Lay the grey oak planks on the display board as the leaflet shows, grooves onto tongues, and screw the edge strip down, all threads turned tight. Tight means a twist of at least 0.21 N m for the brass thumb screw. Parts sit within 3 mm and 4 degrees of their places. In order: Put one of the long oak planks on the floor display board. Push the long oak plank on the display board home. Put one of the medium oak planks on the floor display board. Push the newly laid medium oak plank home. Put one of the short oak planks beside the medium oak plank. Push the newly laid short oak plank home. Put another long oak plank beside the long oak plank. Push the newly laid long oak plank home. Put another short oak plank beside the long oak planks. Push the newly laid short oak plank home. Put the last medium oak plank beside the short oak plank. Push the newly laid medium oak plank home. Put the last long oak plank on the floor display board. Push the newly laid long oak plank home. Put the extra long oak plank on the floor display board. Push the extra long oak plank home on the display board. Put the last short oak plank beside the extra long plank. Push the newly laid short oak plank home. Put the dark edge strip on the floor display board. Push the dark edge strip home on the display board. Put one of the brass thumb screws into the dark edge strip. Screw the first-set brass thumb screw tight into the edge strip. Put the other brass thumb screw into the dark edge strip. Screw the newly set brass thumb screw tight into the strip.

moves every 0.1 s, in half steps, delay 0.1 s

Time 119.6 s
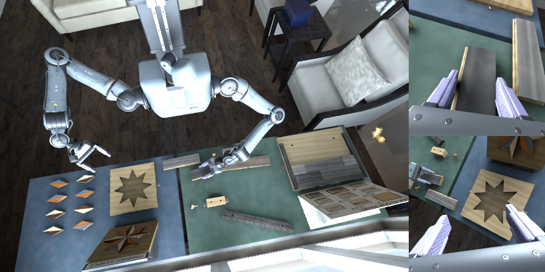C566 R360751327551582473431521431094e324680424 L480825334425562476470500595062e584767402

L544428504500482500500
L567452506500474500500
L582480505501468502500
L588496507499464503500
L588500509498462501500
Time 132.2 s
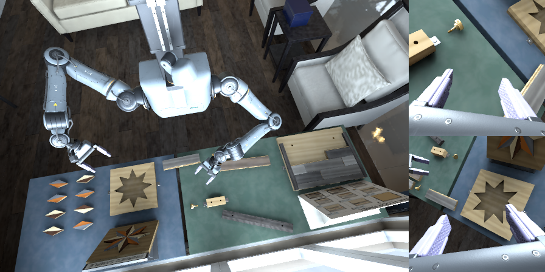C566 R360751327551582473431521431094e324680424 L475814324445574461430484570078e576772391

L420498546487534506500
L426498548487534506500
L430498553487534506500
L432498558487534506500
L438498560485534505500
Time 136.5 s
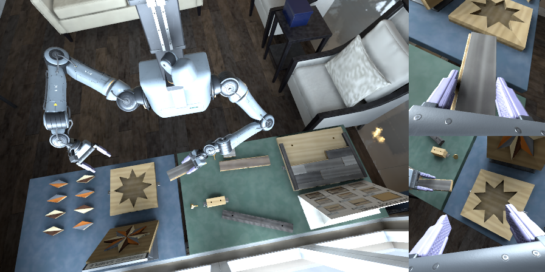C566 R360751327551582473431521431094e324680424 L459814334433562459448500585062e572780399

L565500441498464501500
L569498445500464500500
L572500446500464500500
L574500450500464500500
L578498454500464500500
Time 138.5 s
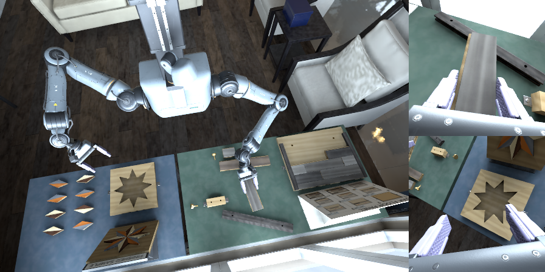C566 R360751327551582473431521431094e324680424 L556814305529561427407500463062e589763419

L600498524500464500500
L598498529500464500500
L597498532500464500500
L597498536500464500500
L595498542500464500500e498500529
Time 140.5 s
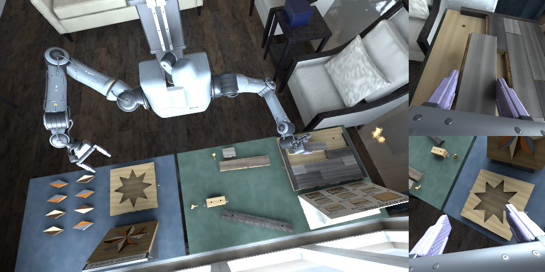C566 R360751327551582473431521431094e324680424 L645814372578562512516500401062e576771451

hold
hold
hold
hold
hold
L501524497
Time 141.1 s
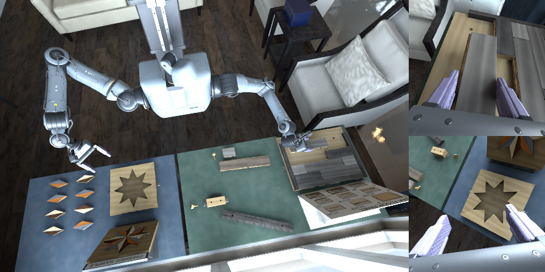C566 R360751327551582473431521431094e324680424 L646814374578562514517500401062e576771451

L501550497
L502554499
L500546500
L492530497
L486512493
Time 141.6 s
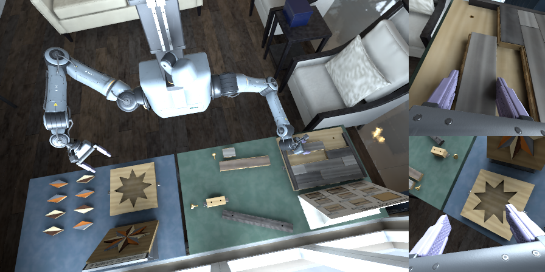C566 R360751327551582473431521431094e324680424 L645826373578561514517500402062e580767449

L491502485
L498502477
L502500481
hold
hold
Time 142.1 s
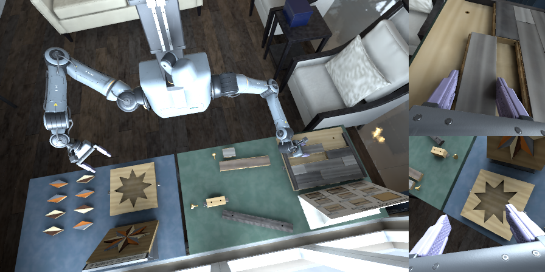C566 R360751327551582473431521431094e324680424 L645826369578561514517500402062e581768446

hold
L502500481
L505500464
L506500462
L504502471500500500510
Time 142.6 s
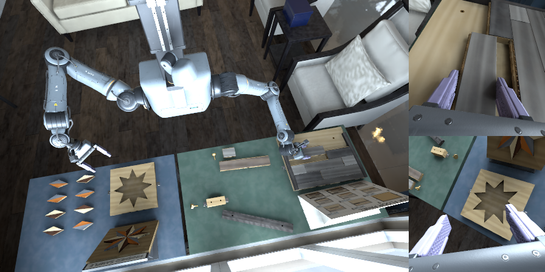C566 R360751327551582473431521431094e324680424 L646826363578561514517500402062e582769441

L502502486
hold
hold
hold
hold
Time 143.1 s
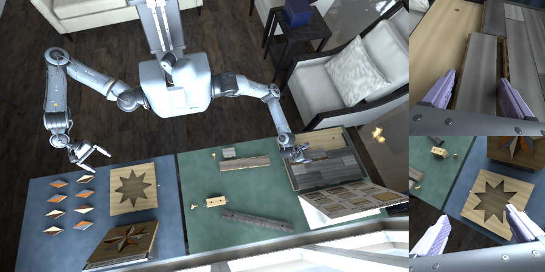C566 R360751327551582473431521431094e324680424 L646827362578561514517500402072e582770439

L501496502
L501476502
L498458505
L494466525
L488484554
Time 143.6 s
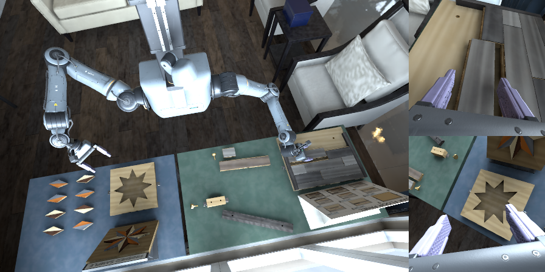C566 R360751327551582473431521431094e324680424 L646820364578561514517500402072e581770443

L481498582
L480504593
L487518566
L494530529
L499530503
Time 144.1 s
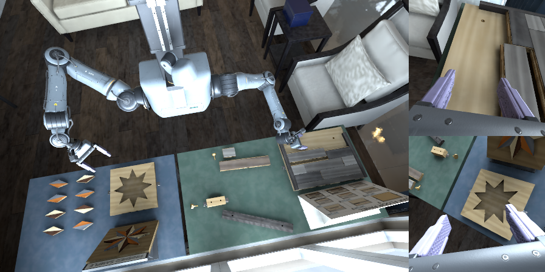C566 R360751327551582473431521431094e324680424 L641823382578561514517500401072e577764458

L501522493
L503512479
L506504466
L505500469
L503500479
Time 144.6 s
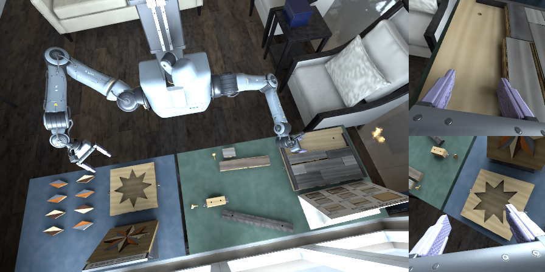C566 R360751327551582473431521431094e324680424 L642826376578561514517500402072e580766452

L501500488
L501500493
L500500496
L500500496
hold
hold
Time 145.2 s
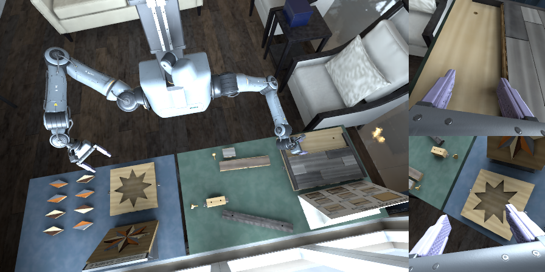C566 R360751327551582473431521431094e324680424 L643826375578561514518500402072e580766451

L500500504
L499496512
L497472517
L493448519500500500506
L480440523499502503500
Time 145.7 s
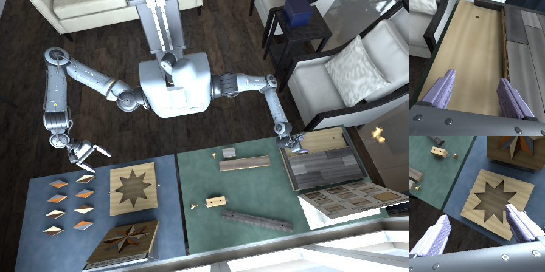C566 R360751327551582473431521431094e324680424 L642820378578561513517500401072e577767455

L464446530499504503500
L450462544500504500500
L447478552502504499500e471470565
L455490550502504499500e484456560
L466498540e494454545
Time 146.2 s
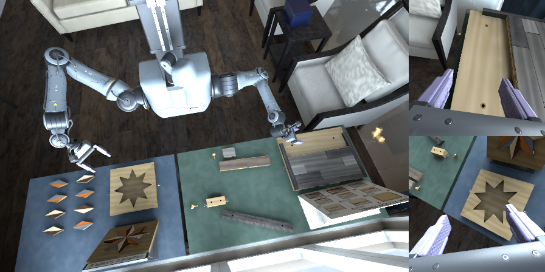C566 R360751327551582473431521431094e324680424 L629811389578562510513500401078e567764471

L483500521e499472522
L496500506e503490505
Le502500499
Le502500499
Le502500499
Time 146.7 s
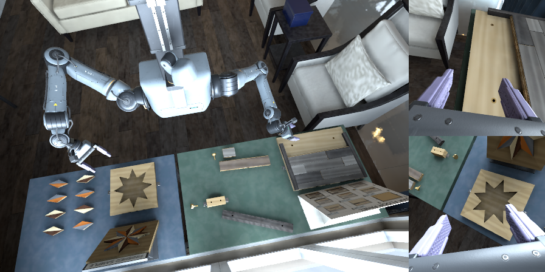C566 R360751327551582473431521431094e324680424 L627811392578562510513500401078e567760474

Le500500500
Le500500500
Le502500499
Le502500499
Le499502498
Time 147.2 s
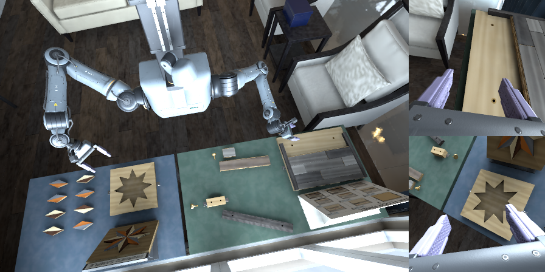C566 R360751327551582473431521431094e324680424 L627811392578562510513500401078e567761474

Le499502498
L500500500e502498499
Le500500500
hold
hold
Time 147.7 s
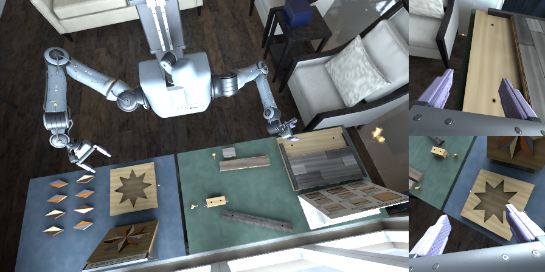C566 R360751327551582473431521431094e324680424 L627811392578562510513500401078e567761474

hold
B502495500
B505486500
B508475500
B512466500
B515457500
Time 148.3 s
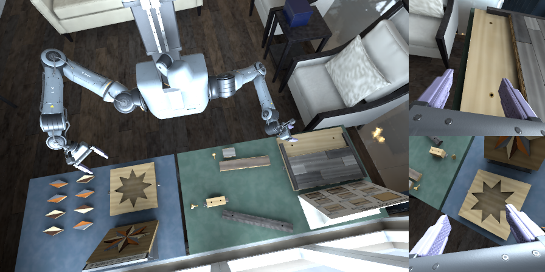C566 R354751323551582473431521431094e315680419 L620811388578562510513500401078e558761469

B517450500
B518445500
B519442500
B520439500
B521438500
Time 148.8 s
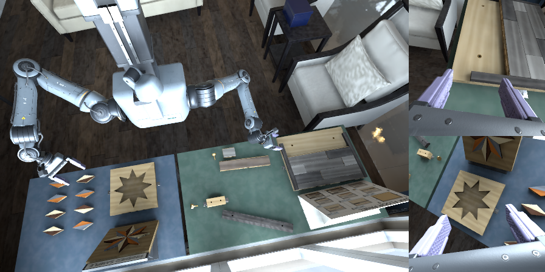C566 R326751308551582473431521431094e286680403 L593811373578562510513500401078e529761453

B521439500
B520442500
B518446500
B516452500
B514459500
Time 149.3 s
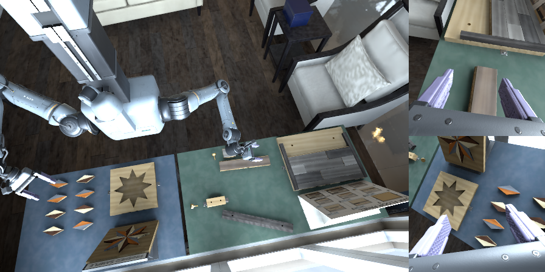C566 R295751291551582473431521431094e257680387 L562811357578562510513500401078e500761437

B511468500
B506477500
B502486500
hold
hold
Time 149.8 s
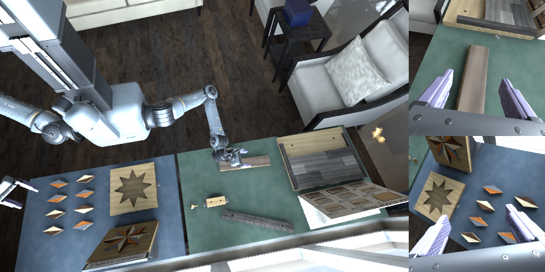C566 R282751285551582473431521431094e246680382 L549811350578562510513500401078e489761432

L504498500499502498500
hold
L497500499500500500500
hold
L500500500
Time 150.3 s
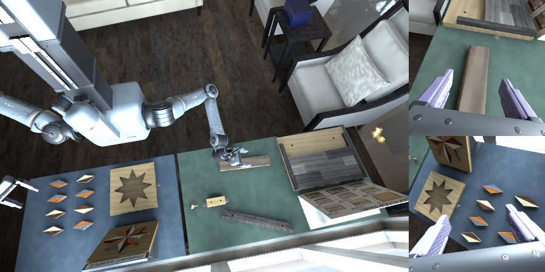C566 R283751285551582473431521431094e247680382 L550811350578562510513500401078e490759432

hold
hold
hold
L499528498
L499558498
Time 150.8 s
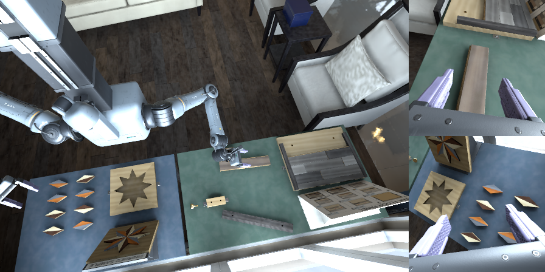C566 R283751285551582473431521431094e246680382 L549813350578562510513500401078e492758432

L501574497
L499576498500502500500
L499560498
L500536500
L498518501
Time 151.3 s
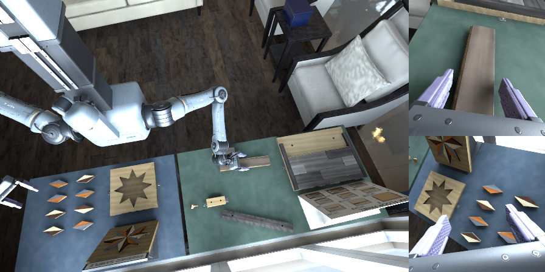C566 R283751285551582473431521431094e246680382 L550830350579561509512500401078e503750423

hold
hold
L500500500501500502460
L500500500500500500460
L500500500500500500460
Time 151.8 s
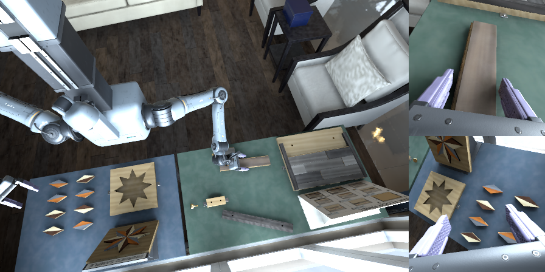C566 R283751285551582473431521431094e246680382 L549831350578562509512500401078e503751423

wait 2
L500500500500500500460
L500500500500500500490
L500500500500500500490
L500500500500500500490
hold
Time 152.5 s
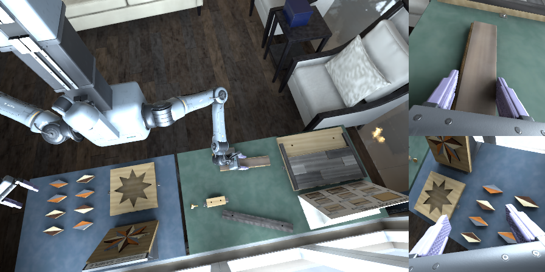C566 R283751285551582473431521431094e246680382 L549831350578562509512500401062e503751423

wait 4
L500474500
L503446501
L521432508
L544428513
L569444520499498498500
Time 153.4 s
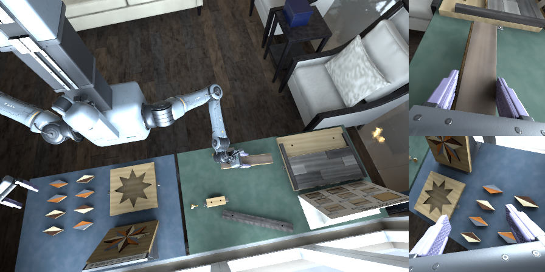C566 R283751285551582473431521431094e246680382 L554817352578562509512500401062e492758431

L588468527499496498500
L600482530
L603486531501498497500e498524481
L601488532e508518474
L600490530500498500500e522506472
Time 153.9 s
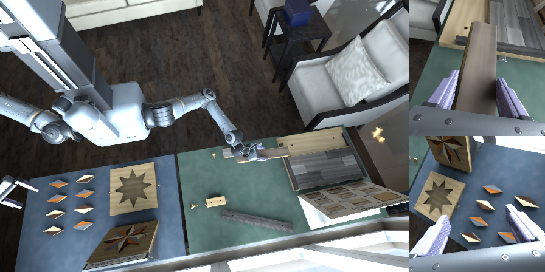C566 R283751285551582473431521431094e246680382 L581812360578562511514500401062e488767428

L602488529500496500500e532496469
L604486528e536490468
L604486528499498498500e541484465
L600488528e543478464
L584488524501498497500e540476468
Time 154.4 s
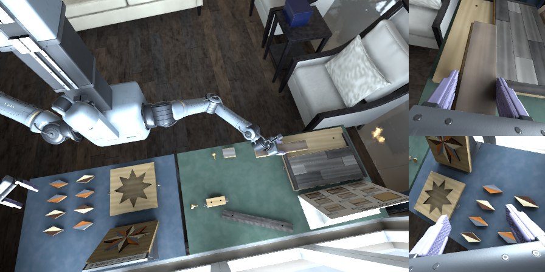C566 R283751285551582473431521431094e246680382 L609810369577562513516500401062e498765419

L566488518501498497500e531480472
L535492508e518490483
L512494501e507494497
hold
hold
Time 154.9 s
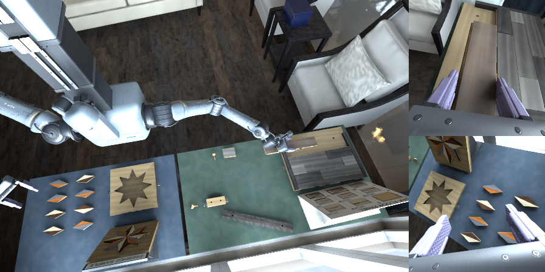C566 R283751285551582473431521431094e246680382 L617809372577562514517500401062e502762415

hold
hold
L502498499
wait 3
B500503500
B500513500
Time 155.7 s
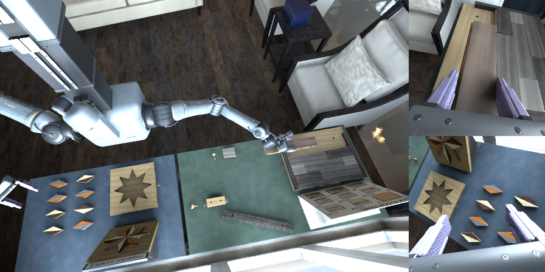C566 R283751285551582473431521431094e247680382 L618809372578562514517500401062e503762415

L504496500 B500526500
B500539500
B500549501
B500556501
B500559500
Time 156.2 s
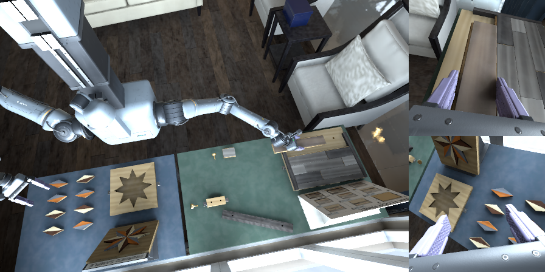C566 R302751288551582474431521431094e269680386 L637809375578562514517500402062e525762419

B500559500
B500556501
B500549501
B500540500
B500528500
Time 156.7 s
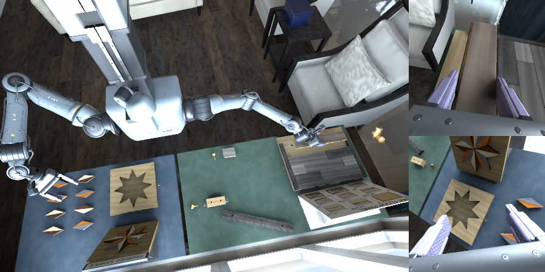C566 R333751294551582474431521430094e298680391 L668808381578561514518500402062e553762424

B500514500
hold
hold
hold
hold
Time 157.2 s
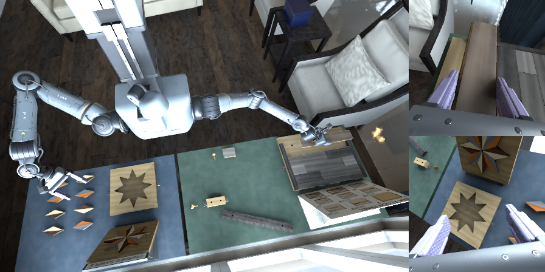C566 R337751294551582473431520431094e301680392 L672809382577562514518500402062e557762425

hold
hold
hold
L502520499
L503540496
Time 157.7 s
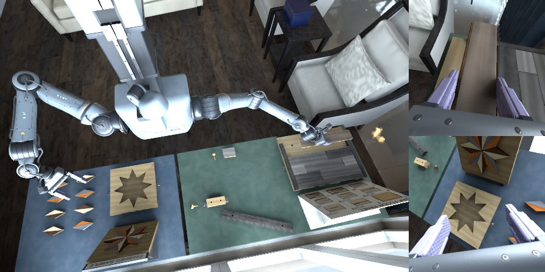C566 R338751295551582474431521430094e301680392 L672809382578562514518500402062e557762424

L500556496
L500562496
L501554497
L502538499
L507520501
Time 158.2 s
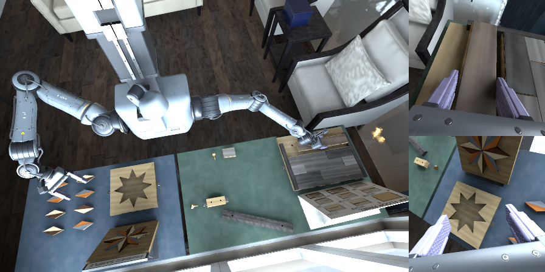C566 R338751295551582474431521430094e301680392 L673824381578561514518500402062e558764420

L512506501
L510500502
hold
hold
L505500502500500500510
hold
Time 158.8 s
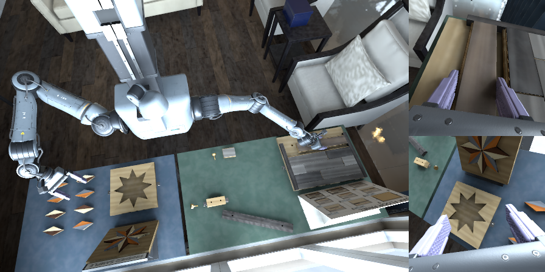C566 R338751295551582474431521430094e301680392 L674826381577562514518500402062e559764419

hold
hold
hold
L503500501
L500498500
L498478501
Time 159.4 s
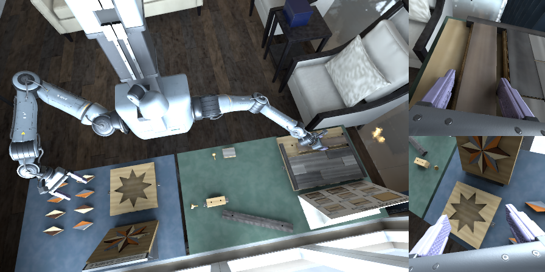C566 R338751295551582474431521430094e301680392 L675826381577562514518500402072e559764419

L498458505
L493466528
L486486555
L479498583e465502556
L476504591e458504557
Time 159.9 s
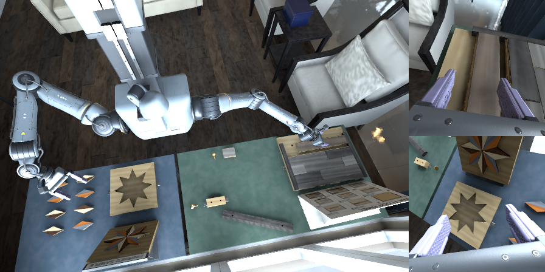C566 R338751294551582474431521430094e301680392 L672819390577562514518500402072e554762429

L484518565
L494532529
L500530504
L502522495
L506512480
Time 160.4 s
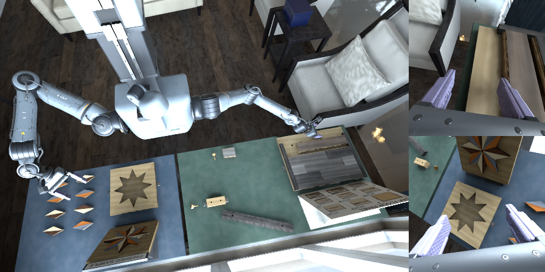C566 R338751294551582474431521430094e301680392 L670825401577562514518500402072e551763432

L508504465
L509498467
L507500477
L503500488
L501500493
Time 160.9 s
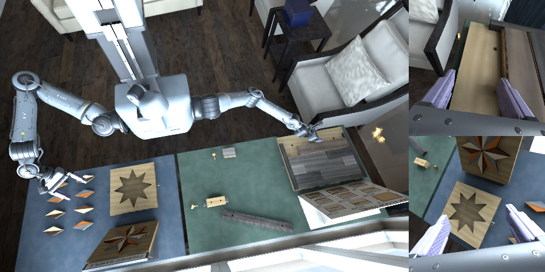C566 R338751295551582474431521430094e301680392 L671826395577562514518500402072e554764428

L500500496
hold
hold
L498498505
L498492514500500500507
L495466518
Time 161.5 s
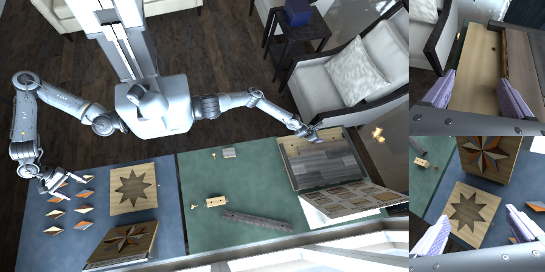C566 R338751294551582474431521430094e301680392 L671826396577562514518500402072e553763429

L491438513
L464436495499500507500e477506526
L434452478498498514500e466526518
L415476469500496515500e464538508
L407496466502496514500
